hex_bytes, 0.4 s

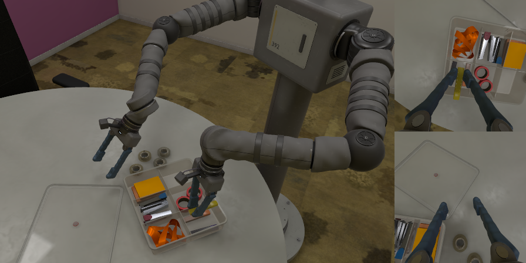R -262 824 769, -51 82 -28, -65 -15 74, 68. L 37 817 605, -18 98 -9, -42 0 91, 16. Camera 916, 3 65 76, 100 -5 0

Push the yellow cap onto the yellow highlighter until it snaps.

81080181D80280680772C80280081D800800800FFF
